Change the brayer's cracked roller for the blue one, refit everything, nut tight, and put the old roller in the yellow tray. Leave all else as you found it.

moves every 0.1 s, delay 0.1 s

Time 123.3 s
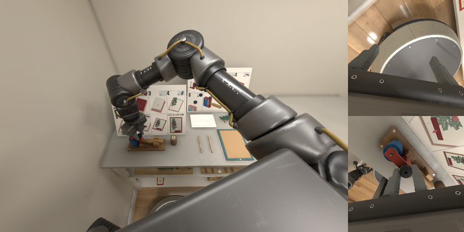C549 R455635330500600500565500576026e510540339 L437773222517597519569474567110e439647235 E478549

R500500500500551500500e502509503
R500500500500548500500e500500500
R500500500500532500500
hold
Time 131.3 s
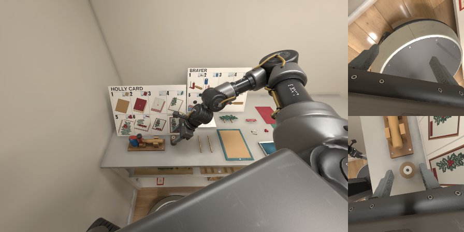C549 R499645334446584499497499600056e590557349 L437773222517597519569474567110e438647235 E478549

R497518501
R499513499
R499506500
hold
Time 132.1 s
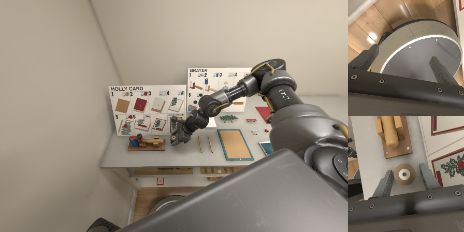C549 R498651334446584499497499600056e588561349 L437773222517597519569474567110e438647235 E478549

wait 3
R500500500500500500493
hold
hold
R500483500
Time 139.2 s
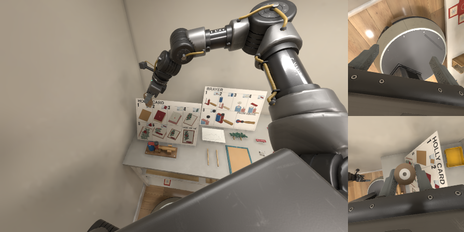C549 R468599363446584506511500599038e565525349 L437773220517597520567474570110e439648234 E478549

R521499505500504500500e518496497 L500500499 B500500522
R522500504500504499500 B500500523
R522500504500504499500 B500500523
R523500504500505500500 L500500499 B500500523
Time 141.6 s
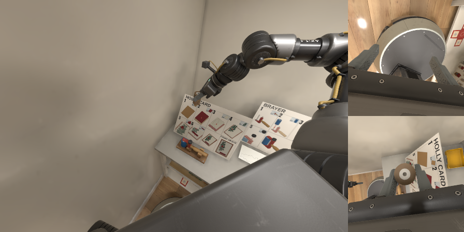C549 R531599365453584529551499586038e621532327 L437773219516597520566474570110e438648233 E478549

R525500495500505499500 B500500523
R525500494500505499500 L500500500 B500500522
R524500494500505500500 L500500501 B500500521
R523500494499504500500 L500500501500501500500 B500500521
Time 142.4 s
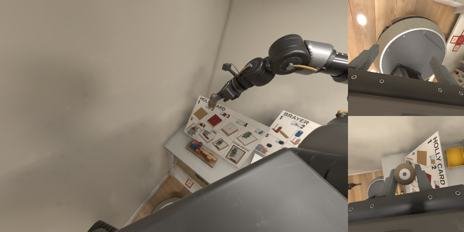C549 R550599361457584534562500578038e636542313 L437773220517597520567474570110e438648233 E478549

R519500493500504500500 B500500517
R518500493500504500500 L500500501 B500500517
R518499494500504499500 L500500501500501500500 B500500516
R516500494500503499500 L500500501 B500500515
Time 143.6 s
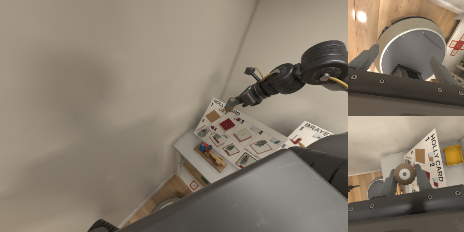C549 R568599354462584539572499570038e645556298 L437773221517597520568474569110e439648234 E478549

R507500496500502500500 L500500502500501500500 B500500505
R506500496 B500500504
R505500497500501500500 B500500503
R504499498 L500499501
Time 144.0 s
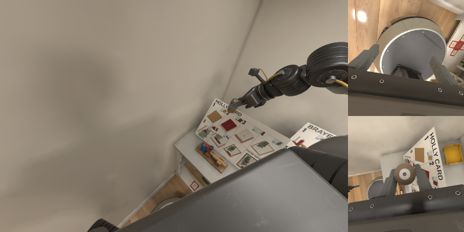C549 R571600352463584540573500568038e646559296 L437774221517597519569474568110e439647234 E478549

R503499499500501500500
R502499499 L500500502500501500500
R502500499
hold
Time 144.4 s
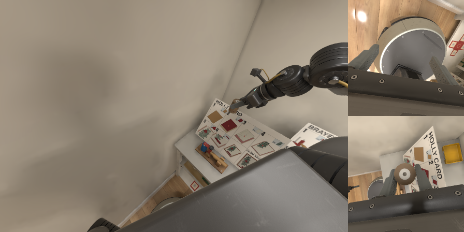C549 R572599352463584540574500568038e647559295 L437773222517597519569474567110e439647235 E478549

L500500500
hold
hold
R511502515
R522506530500501500500
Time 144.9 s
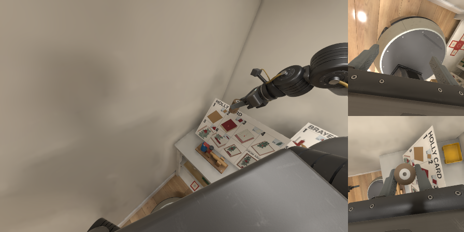C549 R573600354463584540573499568038e647560295 L437773222517597519569474567110e439647235 E478549

R530509540
R532511542500502500500
R531512541500502500500
R527513537501502500500
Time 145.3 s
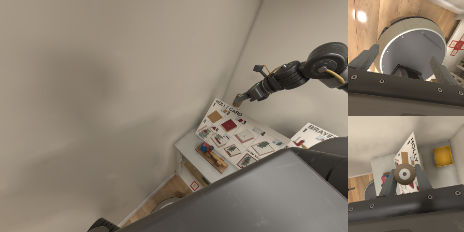C549 R585604370463584540575501567038e646559296 L437773222517597519569474567110e439647235 E478549

R523514533501502500500
R521515529501502499500
R519518527
R518520527501502500500
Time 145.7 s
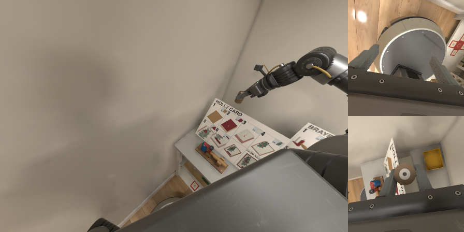C549 R594611382465584541576500565038e645557299 L437773222517597519569474567110e439647235 E478549

R516525525500502500500
R515529524500502500500
R512533523501502500500
R511537522501503500500
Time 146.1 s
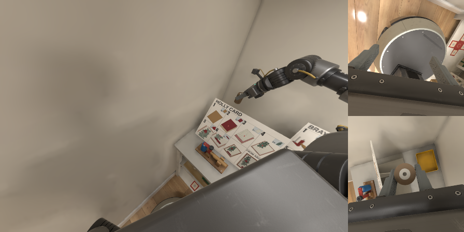C549 R600622392465584542578501563038e642555305 L437773222517597519569474567110e439647235 E478549

R509539519
R508539517500502500500
R506540517501502500500e486507521
R506543518501502500500e484514523
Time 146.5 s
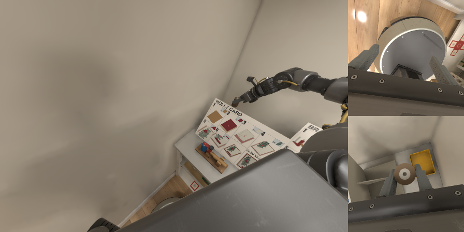C549 R603638400467584543579500561038e637555313 L437773222517597519569474567110e439647235 E478549

R506548519500502500500
R507551521500502500500
R507550522501502500500
R507547521501502500500
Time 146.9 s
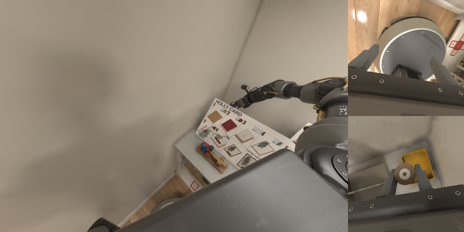C549 R607658408468584544581501559038e628564324 L437773222517597519569474567110e439647235 E478549

R506541519501502500500
R505533517
R503520510
hold
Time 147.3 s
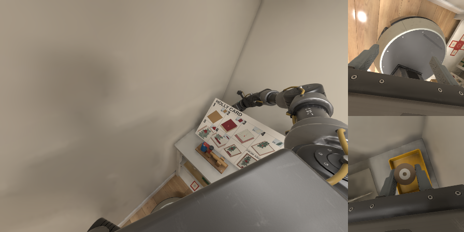C549 R609672415468584545582500557038e617576331 L437773222517597519569474567110e439647235 E478549

R500500500500501500500
hold
hold
R499508500
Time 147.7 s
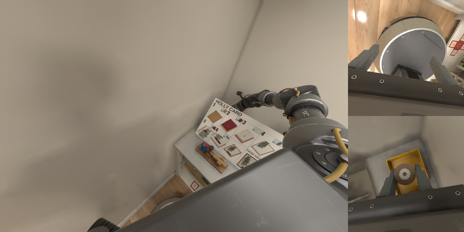C549 R609672415469584545582500557038e617576332 L437773222517597519569474567110e439647235 E478549

R499516500
R499520499
R500519500
R499514500
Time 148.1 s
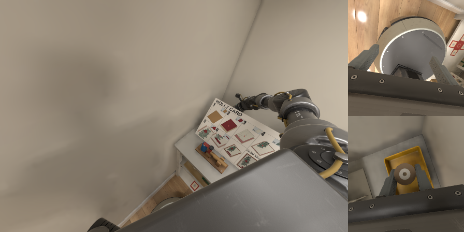C549 R609679415469584545582500557038e613583332 L437773222517597519569474567110e439647235 E478549

R499509500
R500504500
R500502499
hold
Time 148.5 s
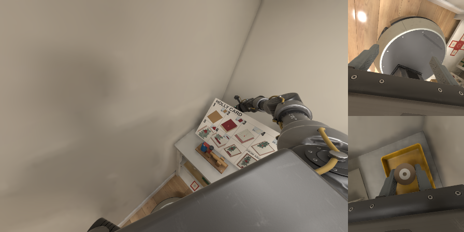C549 R608682415469584545582500557038e611586332 L437773222517597519569474567110e439647235 E478549

R500500500500500500518
R500500500
hold
hold
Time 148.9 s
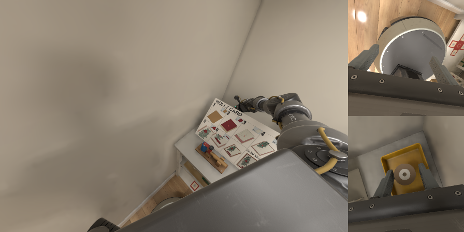C549 R609682415469584545582500557056e611586332 L437773222517597519569474567110e439647235 E478549

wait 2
R500488500
R500475499
R499467497
R497466493
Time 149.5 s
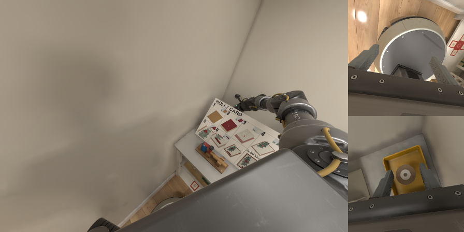C549 R609676415469584545582500557056e617578331 L437773222517597519569474567110e439647235 E478549

R495464488500499500500
R494461483500498500500
R492457480
R492455479499498500500
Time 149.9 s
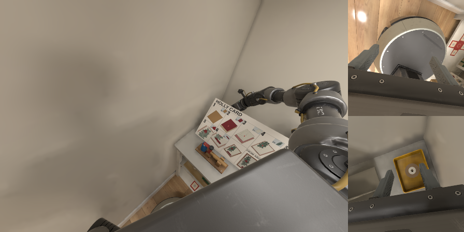C549 R607661410469584545582500558056e628564324 L437773222517597519569474567110e439647235 E478549

R493457480499498500500
R494463484499498500500
R496477491
hold
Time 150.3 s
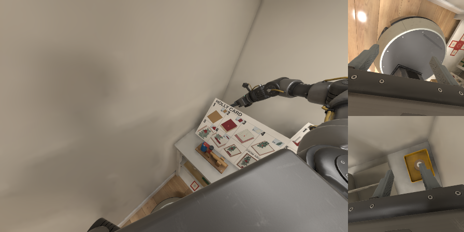C549 R604644403468584544580500559056e635558316 L437773222517597519569474567110e439647235 E478549

hold
hold
hold
hold
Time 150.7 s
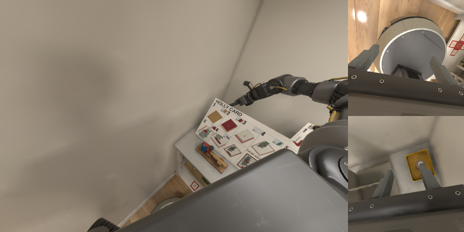C549 R604644402468584543580500560056e635558315 L437773222517597519569474567110e439647235 E478549

hold
hold
R500500500
hold
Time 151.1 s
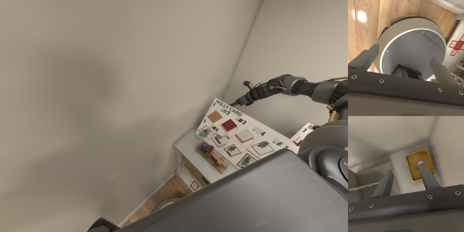C549 R604644402468584543580500560056e635558316 L437773222517597519569474567110e439647235 E478549

hold
hold
hold
hold
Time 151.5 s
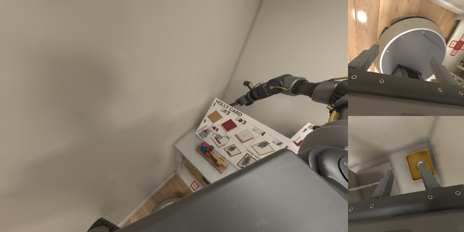C549 R604644402468584543580500560056e635558316 L437773222517597519569474567110e439647235 E478549

hold
hold
hold
hold
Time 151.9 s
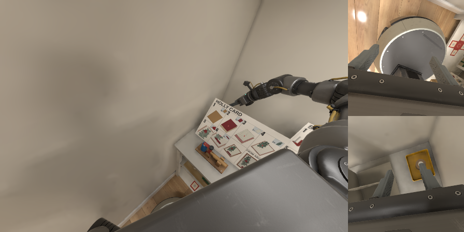C549 R604644402468584543580500560056e635558316 L437773222517597519569474567110e439647235 E478549

done
